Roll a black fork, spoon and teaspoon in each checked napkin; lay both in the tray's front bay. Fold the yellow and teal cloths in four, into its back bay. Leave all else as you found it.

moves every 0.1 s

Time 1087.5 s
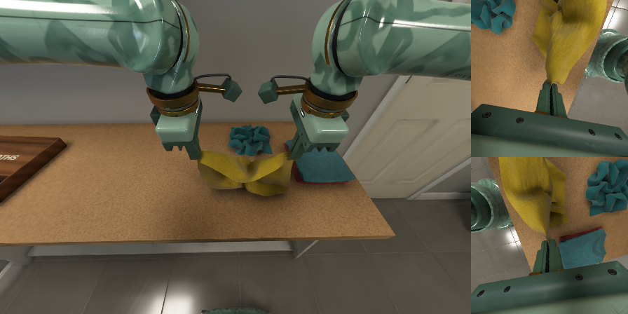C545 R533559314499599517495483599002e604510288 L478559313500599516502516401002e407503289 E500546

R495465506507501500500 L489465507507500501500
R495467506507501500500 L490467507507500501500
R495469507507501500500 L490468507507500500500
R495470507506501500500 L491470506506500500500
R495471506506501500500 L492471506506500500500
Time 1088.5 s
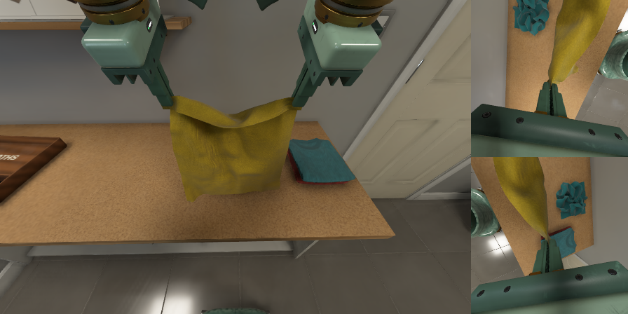C545 R529532319500594535498465594002e598495283 L470532319500594534502534406002e402492278 E500546

L500500500
hold
R500500499
hold
hold
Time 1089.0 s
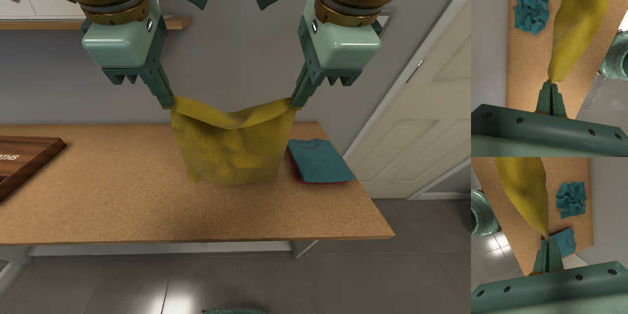C545 R529532319499594534498466594002e598495283 L470532319500594534502534406002e402493278 E500546

hold
hold
L501499499
hold
hold
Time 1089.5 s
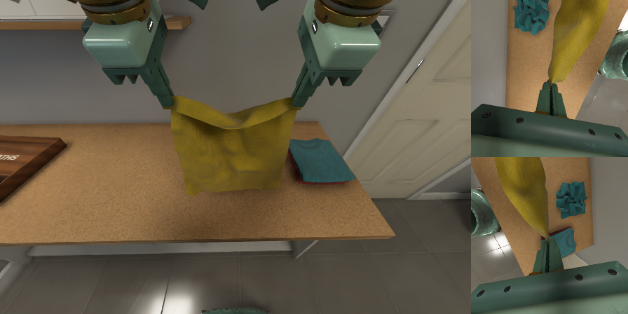C545 R529532319499594534498466594002e598496283 L470532319500594534502534406002e402492278 E500546

hold
hold
hold
hold
hold
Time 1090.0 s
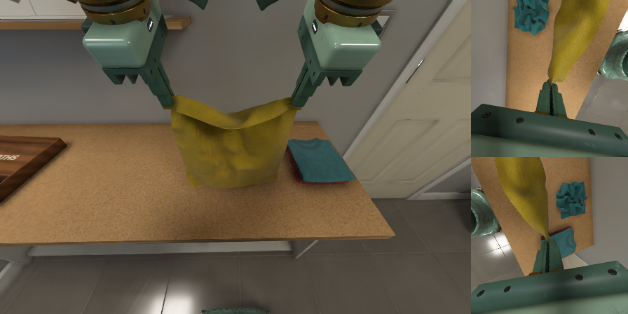C545 R529532319499594534498466594002e598496283 L470532319500594534502534406002e402492278 E500546

hold
hold
hold
hold
hold
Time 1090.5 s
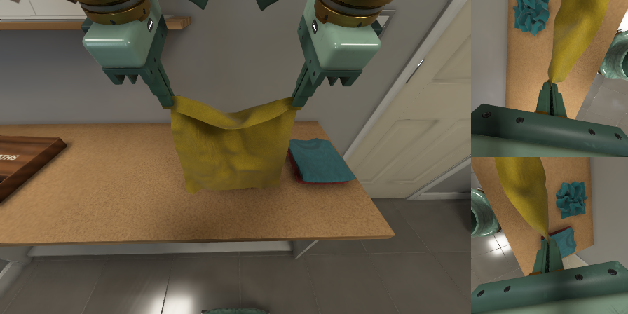C545 R529532319499594534498466594002e598496283 L470532319500594534502534406002e402492278 E500546

hold
hold
hold
hold
hold
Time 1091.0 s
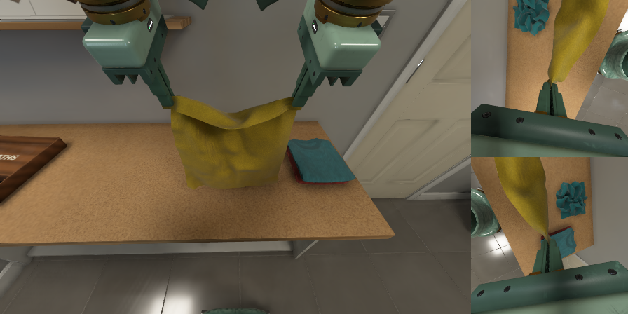C545 R529532319499594534498466594002e598496283 L470532319500594534502534406002e402492278 E500546

hold
hold
hold
hold
hold
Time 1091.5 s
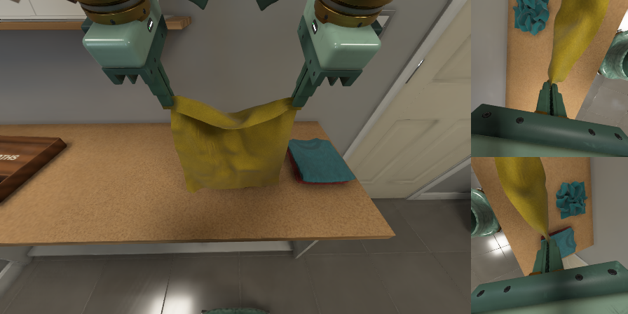C545 R529532319499594534498466594002e598496283 L470532319500594534502534406002e402492278 E500546

hold
hold
hold
hold
hold
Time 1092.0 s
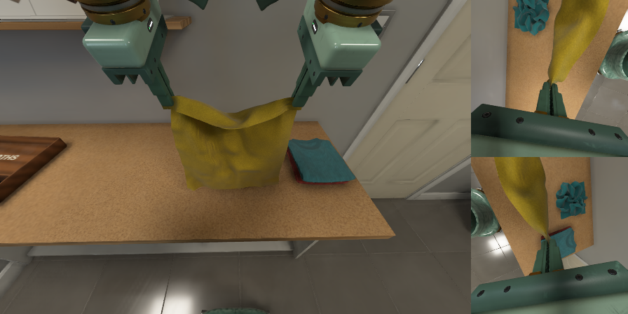C545 R529532319499594534498466594002e598496283 L470532319500594534502534406002e402492278 E500546

hold
hold
hold
hold
hold
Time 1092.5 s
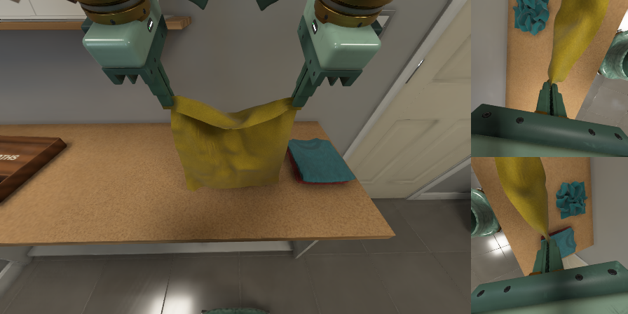C545 R529532319499594534498466594002e598496283 L470532319500594534502534406002e402492278 E500546

hold
hold
hold
R502498500 L499499499
R503497500 L497497499
R504496499 L496496499
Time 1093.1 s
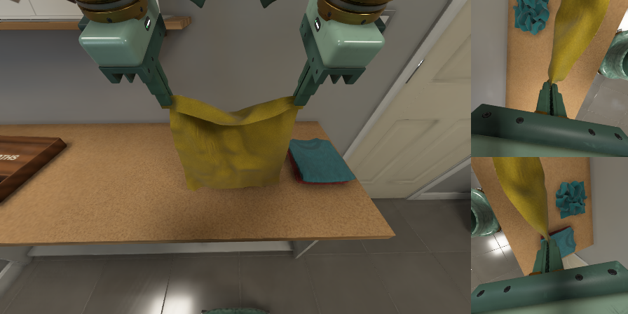C545 R530531320499594534498466594002e598496283 L469531319500594534502534406002e402492278 E500546

R504496499 L496496499
R505496499 L495496499
R505496500 L495496500
R505496500 L495496500
R505496500 L496496499
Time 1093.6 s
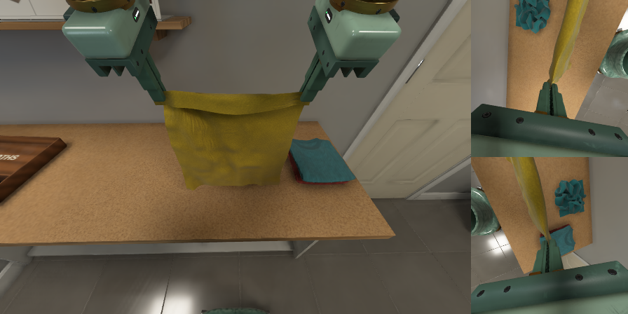C545 R532530320499594534498466594002e600495281 L467530319500594534502534406002e400492277 E500546

R505496499 L496496499
R505496499 L495496499501501501500
R500500499 L500500499500500500500
hold
L500501500500500501500
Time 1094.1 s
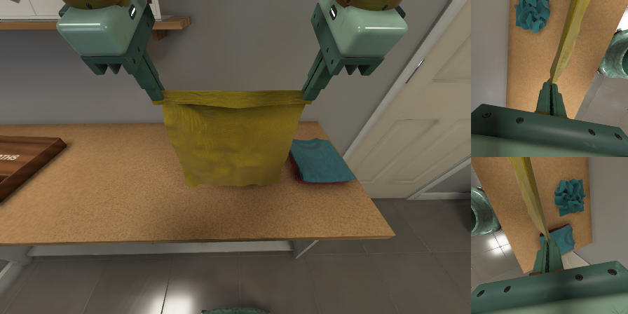C545 R533529320499594534498466594002e601495281 L466529318500594534502534406002e400492276 E500546

hold
hold
hold
R500500500
B500501500
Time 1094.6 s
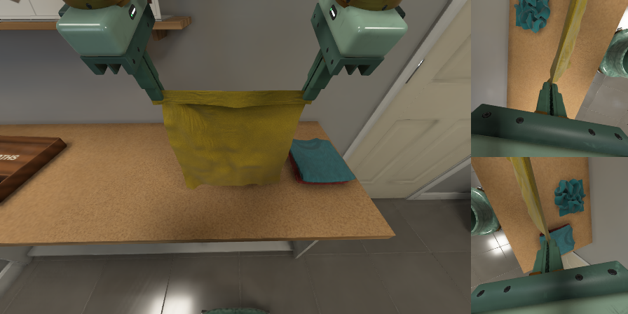C545 R533529320499594534498466594002e601495281 L466529318500594534502534406002e400492276 E500546

B500505500
B500513500
B500521501
B500529501
B500536501
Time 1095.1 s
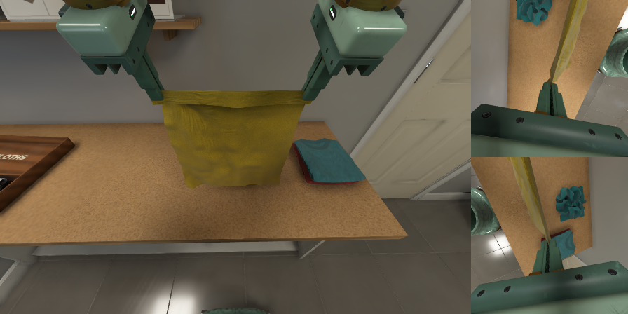C545 R533529320499594534498466594002e602495281 L466529318499594534502534406002e401492276 E500546

B501542501
B501548501
B500553501
B500557501
L499499499 B500561502
